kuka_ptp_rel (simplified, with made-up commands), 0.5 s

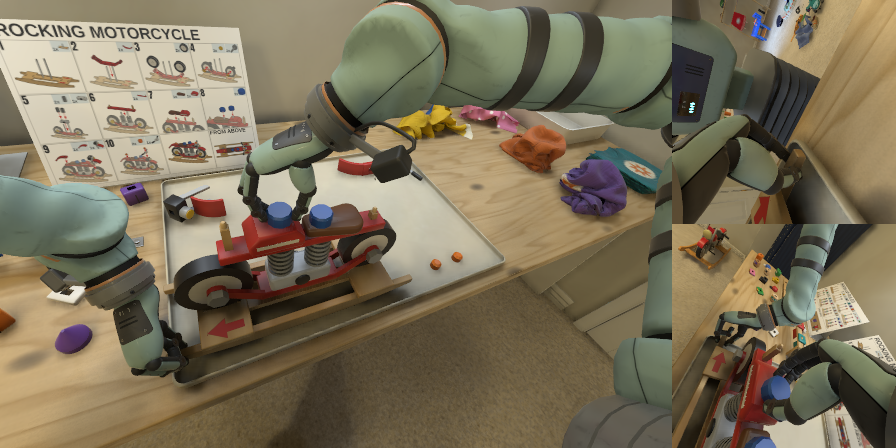R joints 129 81 -90 123 -81 58 168, 467 -104 211, -2 0 -100, 44 90 -1, 24, tips 11 21 104, 20 57 105, 5 58 105. L joints 137 37 -136 102 -165 -67 -145, 415 50 32, 0 -34 -94, 100 -2 0, 1, tips 14 -29 104, 14 -48 105, 5 -38 53. Torso joints 115. Base. Head -25 31. Camera 237 -39 453, 58 -37 -73, -41 -90 13

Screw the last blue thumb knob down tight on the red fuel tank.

R: PTP_REL {A1 -0.93, A2 -0.45, A3 0.93, A4 -1.12, A5 2.43, A6 0.72, A7 -5.04}
R: GRIP(27.6)
R: SET_thumb({thumb_x -1.6, thumb_y -17.7, thumb_z 3.8})
R: SET_index({index_x 1.3, index_y 8.7, index_z 1.5})
R: SET_middle({middle_x 0.2, middle_y 8.0, middle_z 2.4})
L: GRIP(0.2)
